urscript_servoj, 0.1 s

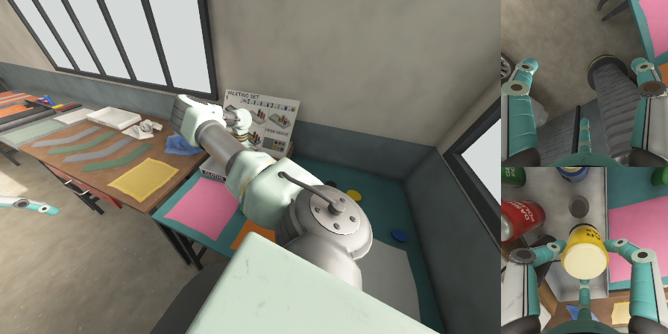R joints 97 15 117 80 57 74 12, 415 -592 119, 0 0 -100, 55 83 0, 62, tips 0 -39 146, 35 20 146, -32 19 146. L joints 106 14 -92 75 -115 118 -68, 550 45 348, 0 0 -100, 0 -100 0, 142, tips 0 82 147, 71 -41 147, -71 -41 147. Torso joints 442. Base. Head -60 42. Camera 70 -75 665, 37 -64 -67, -87 -50 0
servoj([1.6987, 0.2673, 2.0403, 1.4043, 0.9862, 1.2979, 0.2031]) # right
rq_move(145) # right
set_thumb([0.000, -0.039, 0.146]) # right
set_index([0.035, 0.020, 0.146]) # right
set_middle([-0.032, 0.019, 0.146]) # right
servoj([1.8576, 0.2472, -1.5996, 1.3151, -2.0125, 2.0665, -1.1882]) # left
rq_move(0) # left
set_thumb([0.000, 0.082, 0.147]) # left
set_index([0.071, -0.041, 0.147]) # left
set_middle([-0.071, -0.041, 0.147]) # left
set_torso([0.442])
set_base([0.000, 0.000, 0.0000])
set_head([-1.0471, 0.7321])

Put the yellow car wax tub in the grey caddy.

servoj([1.6953, 0.2678, 2.0412, 1.4021, 0.9900, 1.2956, 0.2033]) # right
rq_move(171) # right
set_thumb([0.000, -0.023, 0.142]) # right
set_index([0.015, 0.009, 0.140]) # right
set_middle([-0.013, 0.008, 0.139]) # right
set_base([0.000, 0.000, 0.0001])
